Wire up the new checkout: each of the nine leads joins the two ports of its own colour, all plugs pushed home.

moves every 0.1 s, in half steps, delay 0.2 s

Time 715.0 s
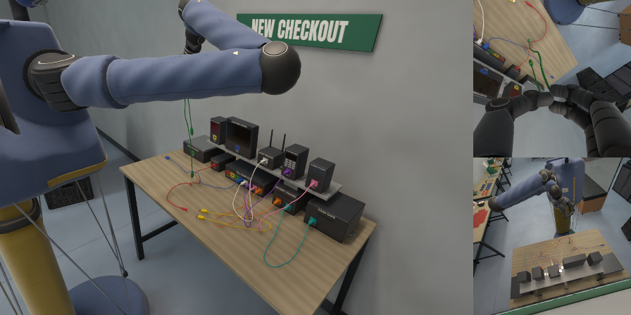C527 R441562533472588539404473490000t500491659i515505660m485505660e525515415

R393496582504494499500e491478638
R391496579504494499500e481480639
R391496577504494499500e470478639
R389498577505494496500e464478639
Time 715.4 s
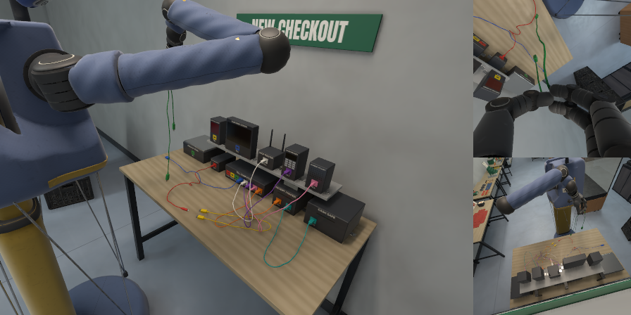C527 R419562551471588539404475485000t500491659i515505660m485505660e522508449

R391502579505494496500e455480635
R393506578503494497500e449486631
R398510574501494497500e440462611
R403516570501492496500e437450595
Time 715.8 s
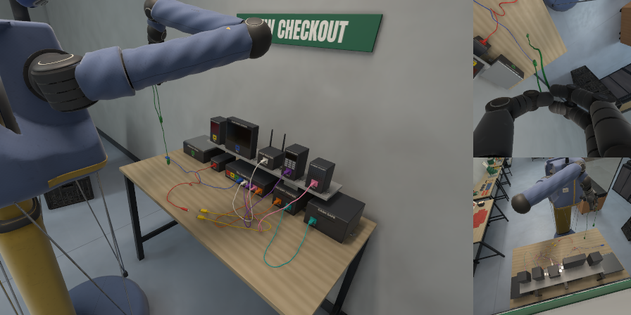C527 R395563568472588539405478480000t500491659i515505660m485505660e511501482

R413524563503492495500e439472588
R424534555501494496500
R439544546498494494500
R451550537497494492500
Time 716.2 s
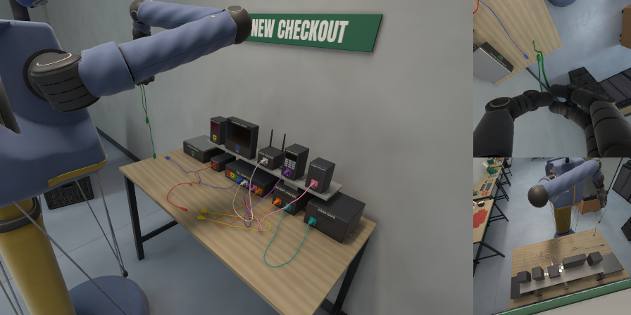C527 R376569581473589536405481475000t500491659i515505660m485505660e496494504

R463556527497494492500
R471556520497494492500
R482536510
R492512503499498498500
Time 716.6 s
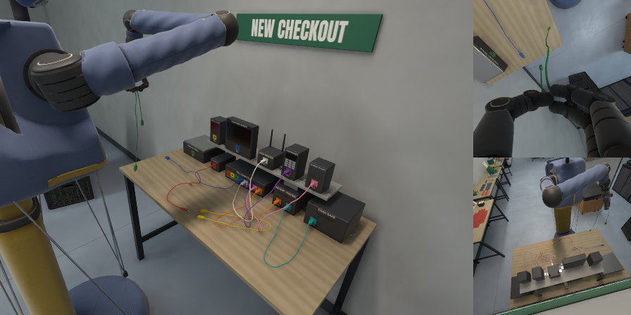C527 R368581588476591533405486471000t500491659i515505660m485505660e486498517

hold
hold
hold
hold
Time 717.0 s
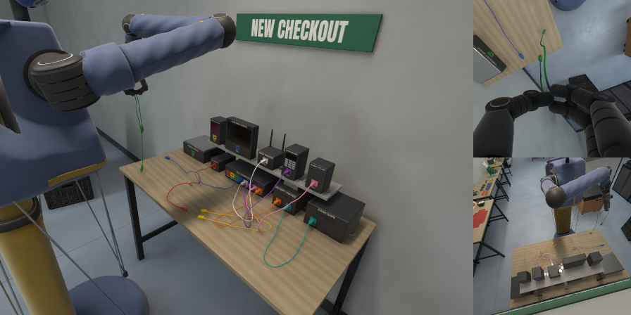C527 R367583588476592532406486470000t500491659i515505660m485505660e486499518

R506516498499500498500
R517538494496502495500e509514497
R530560488492502494500e513526496
R541576484489500493500e519540494
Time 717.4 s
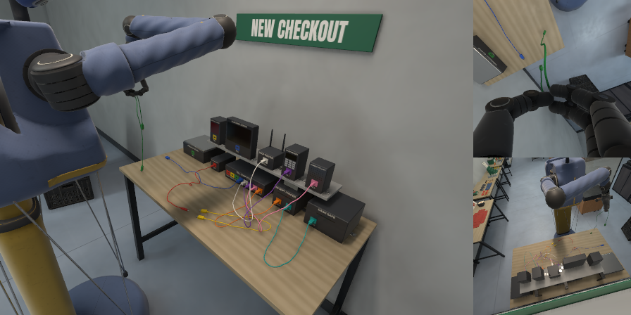C527 R369587587478592531405487471000t500491659i515505660m485505660e486500518

R557592481489500491500e528552489
R569598479489500491500e532554481
R576600475489500491500e532556477
R576598475489500491500e532552475
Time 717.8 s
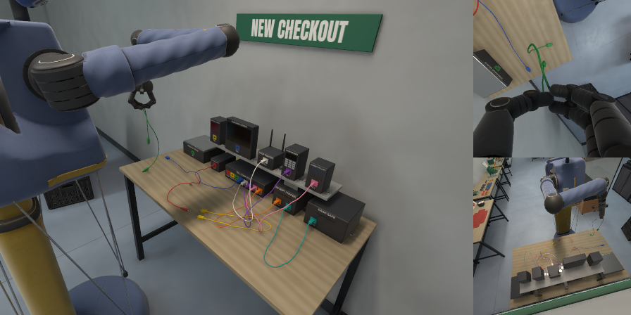C527 R382606583483596523405490472000t500491659i515505660m485505660e491510516

R576600475488500489500
R571600472488500489500
R566602470486500490500e523554482
R562606465486500490500e509516491
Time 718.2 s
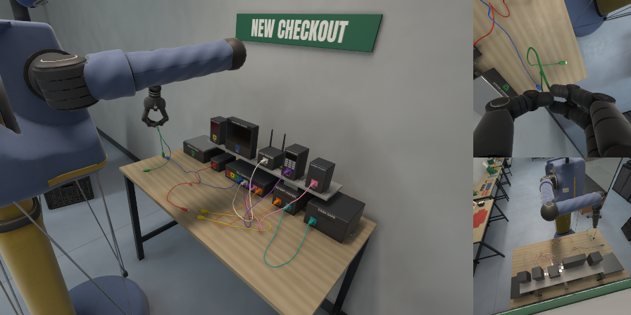C527 R399628578489598515404494472000t500491659i515505660m485505660e498521511

R549610458488502489500e499510503
R539610453488502489500e498536507
R531614447488500489500
R529612448491500491500
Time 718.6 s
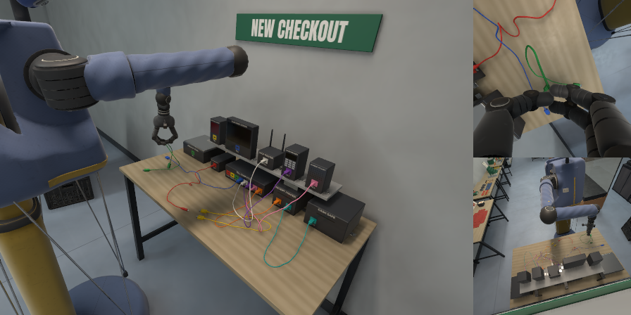C527 R411653569496600505404498473000t500491659i515505660m485505660e499527511

R528616446
R527610449499500498500
R521598455e521586461
R513580468e515574468
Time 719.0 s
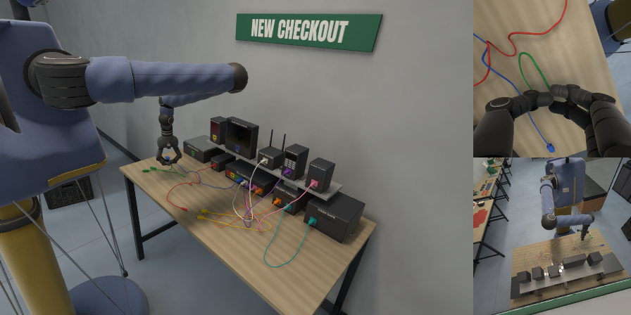C527 R418678557500600500404500473000t500491659i515505660m485505660e501545508

R506562481
R503544489
R500530494
R501518496
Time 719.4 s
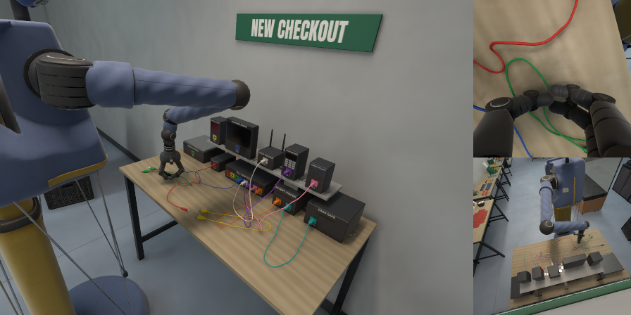C527 R421693552500600500404500473000t500491659i515505660m485505660e503557503

R499510496
R497504499
hold
hold
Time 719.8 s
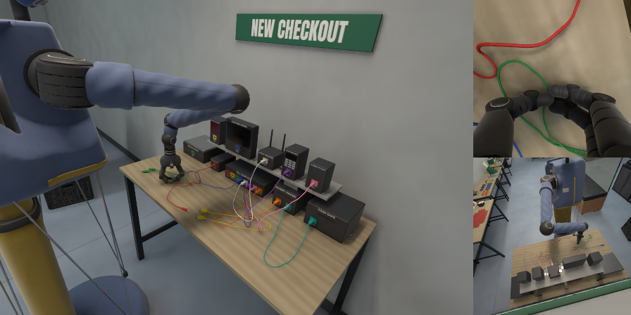C527 R421696551500600500404500473000t500491659i515505660m485505660e503560503

Rm500496498
R497496499t500499498i500503499m500503499
Rt500486501i500516500m500516500
Rt500478500i500521500m500521500
R498496501t500479501i500522501m500522501
R498494501i500514500
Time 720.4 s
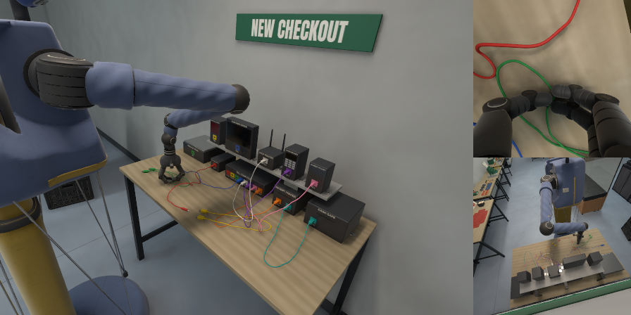C527 R421696551500600500404500473014t500480659i515516660m485516660e503560503

R498486501
R497478499
R496468499
R496460501
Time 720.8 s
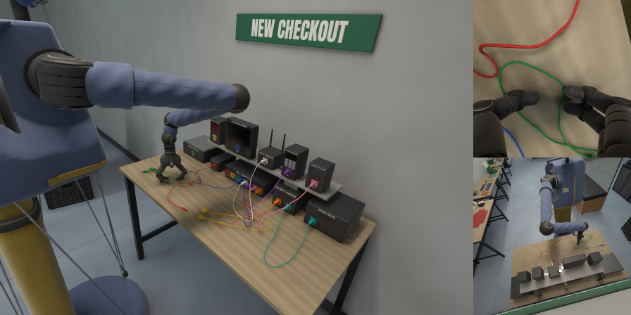C527 R421693551500600500404500473040t500468659i515530660m485530660e504558502

R498458501e503468501
R497460499
R497474499
hold
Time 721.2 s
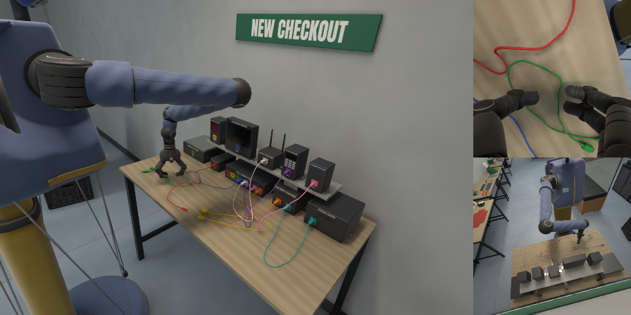C527 R421685551500600501404500473040t500467659i515530660m485530661e504552503

hold
hold
hold
hold
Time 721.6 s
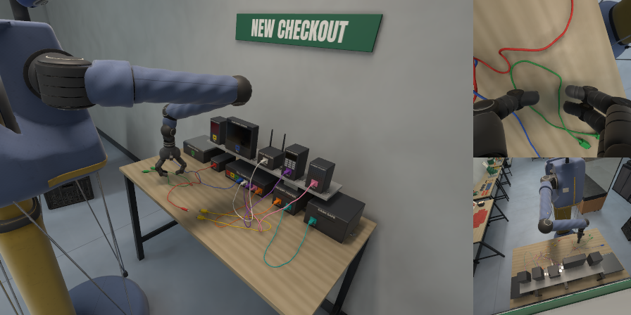C527 R421684551500600500404500473040t500468659i515530660m485530661e504551502

hold
hold
hold
hold
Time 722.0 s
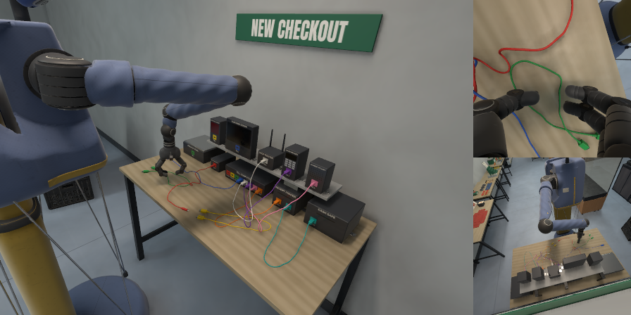C527 R421684551500600500404500473040t500468659i515530660m485530661e504551503

hold
hold
hold
R487484511498490501500
R473470522498480501500
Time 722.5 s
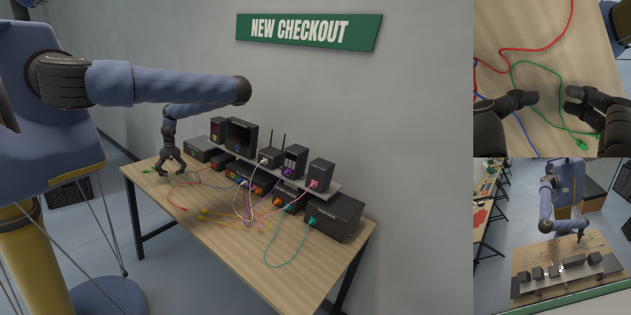C527 R421684551500600500404500473040t500468659i515530660m485530661e504551503

R458466537499476498500
R445470550499476498500
R437478559500476500500e450488565
R434488560500476500500e446490566
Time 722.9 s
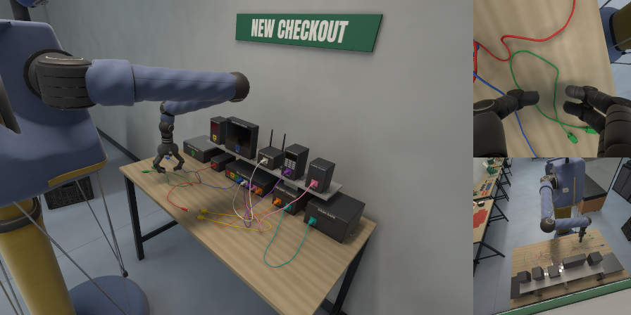C527 R415679557500600500409500459040t500468659i515530660m485530661e498547512

R433494558500476500500
R435498558500476500500
R435506558500476500500
R436512560500476500500
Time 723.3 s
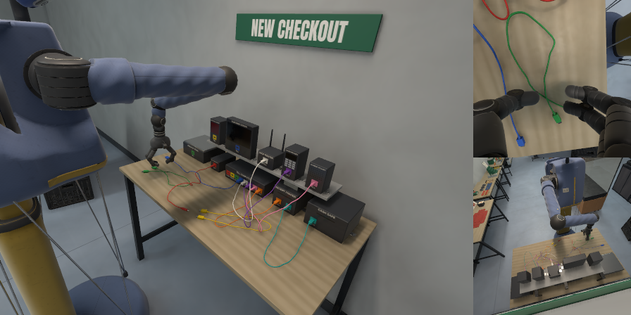C527 R401677570500600499417500444040t500468659i515530660m485530661e485546527

R439524556502476499500e437514553
R443534551502476499500
R455536541502476499500
R468532530503476501500
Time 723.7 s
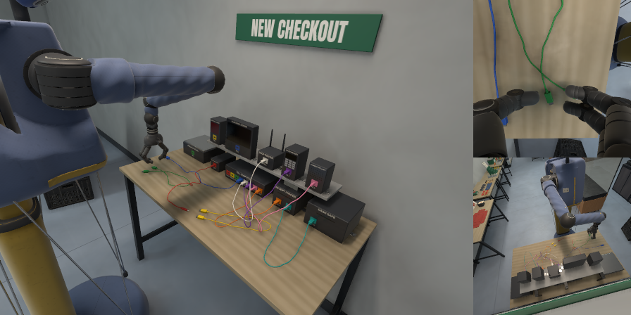C527 R388681583500600499429500429040t500468659i515530660m485530661e471549539

R479522518503476501500
R486514509500476500500
R493504504500476500500
R494500502502478499500
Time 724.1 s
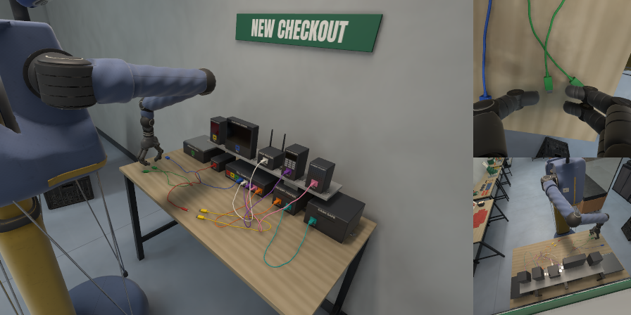C527 R381688588500600499444499417040t500468659i515530660m485530661e464552543

R496498499502486499500
hold
hold
hold
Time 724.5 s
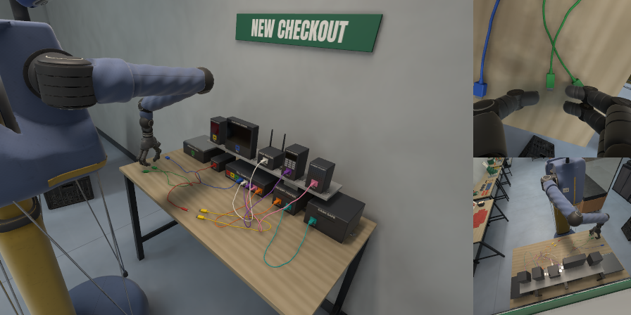C527 R381688589501600500455500411040t500468659i515530660m485530661e463551544

hold
R497500499
hold
hold
hold
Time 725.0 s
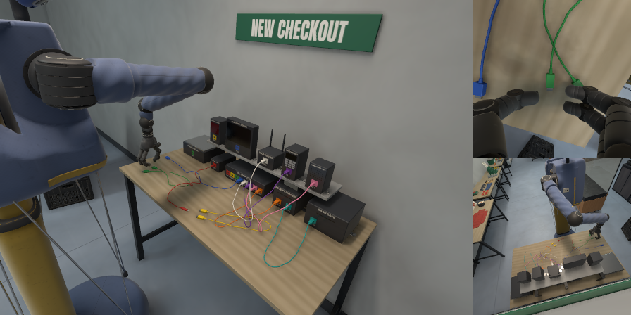C527 R381689589500600500455500411040t500468659i515530660m485530661e463551544

R511506496t500507500i500495500m500494500
R522514490
R524518490i500495500
R523516492501498502500t500503500i500495500m500495500
R513516496i500496500
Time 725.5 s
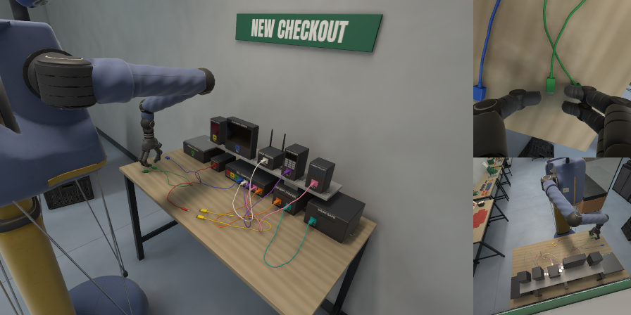C527 R384691588500600500455500411030t500473659i515527660m485526660e466552542

R505520496500500500500t500502500
R499520498t500500499m500498499e496510501
R498514501t500504497i500496498m500496498
R498508501t500501499i500499500m500499499
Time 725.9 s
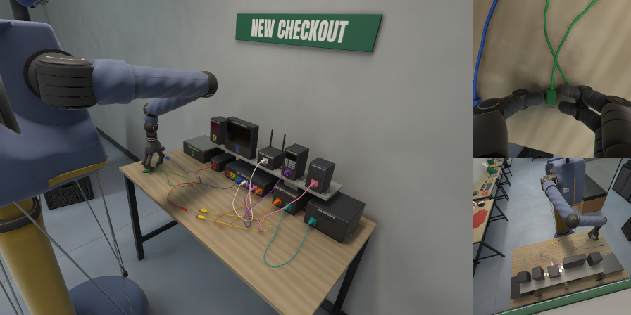C527 R387695587500600500455499410024t500475659i515522660m485522660e467555540

R499510498t500503499i500497499m500497499
R507508496t500500501i500501501m500502501
R516508492m500502502
R520508489t500499501m500503503
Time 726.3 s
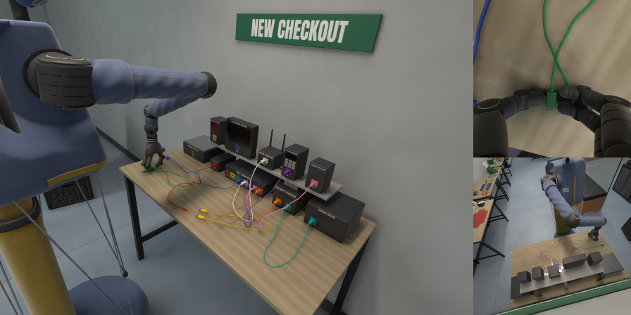C527 R386696587499600499455498411019t500478657i515520659m485520658e468555540

R521508489
R515508489m500502503
R509508489m500502503
R503504491
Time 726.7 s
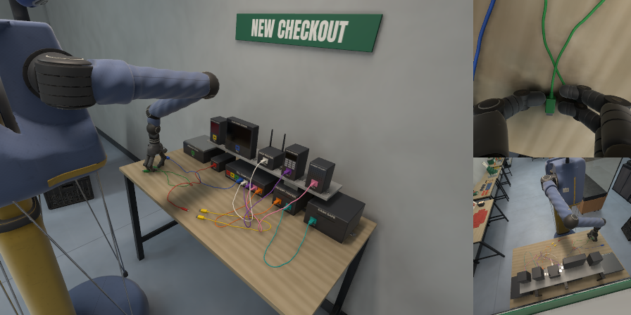C527 R391697585498600499455498411021t500477658i515521660m485521660e471555538

R502504493
Rm500503502
Ri500500501
Rm500504501
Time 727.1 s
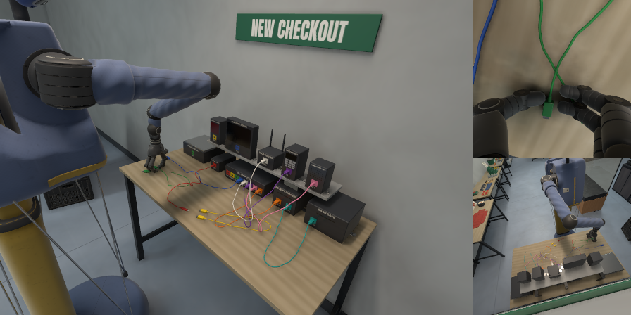C527 R391697584499600499455499411021t500477658i515522659m485520660e472555537

hold
Rt500504500i500496501m500497500
R503502495t500505500m500495500
R503500497t500505500i500495500
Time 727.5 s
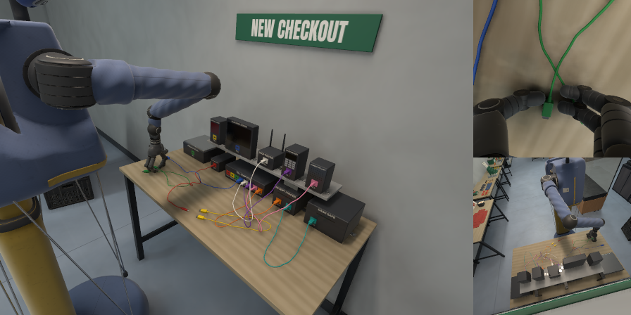C527 R391697584499600499455499411021t500477659i515522660m485520660e472555537

Rt500504500i500495500m500495500
Rt500503500i500495500m500495500
Rt500503500i500499500m500499500
Rt500503500i500501500m500502500
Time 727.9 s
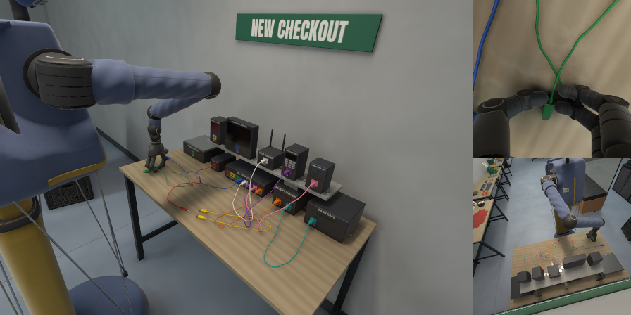C527 R392696583499600499455499411011t500483659i515518660m485514660e472554537

Rt500499500i500499500m500500501
Rt500501498i500497499m500498499
R499500498t500502498i500496499m500496499
Rt500504497i500495498m500496498
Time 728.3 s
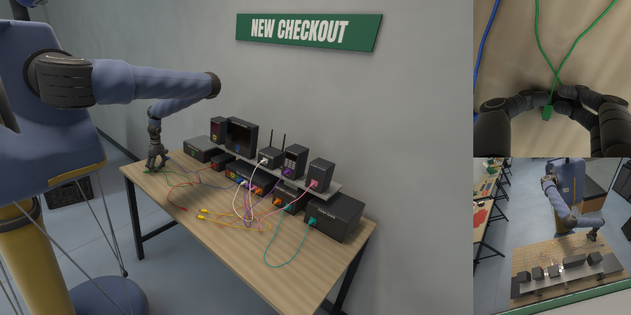C527 R392697584500600499455499411009t500484659i515518660m485513660e472554537

Ri500496499
Rm500497499
Rt500502499
Rt500501500i500501501m500498500
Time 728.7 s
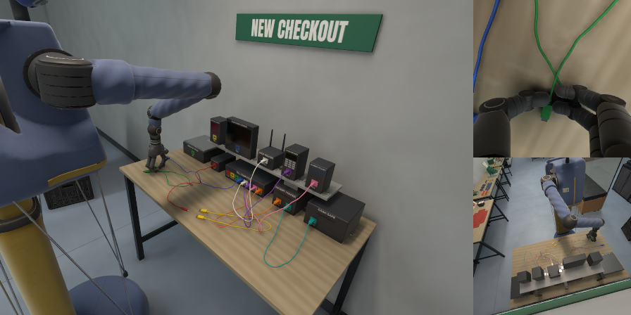C527 R392697583500600499455499411005t500485657i515514658m485511659e472554537

hold
hold
R498494501
R498488501
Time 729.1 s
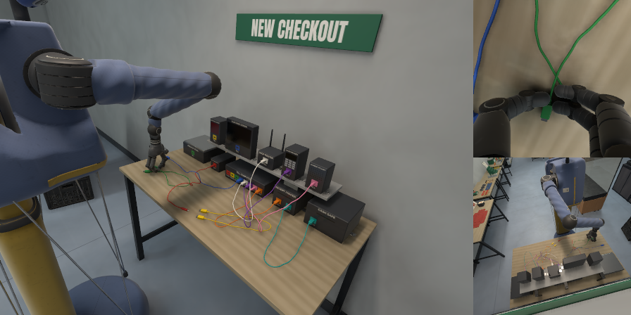C527 R392697583500600500455499410005t500485658i515514659m485511660e472554537

R496482499
R497476499
R498474501i500499500
R498474501
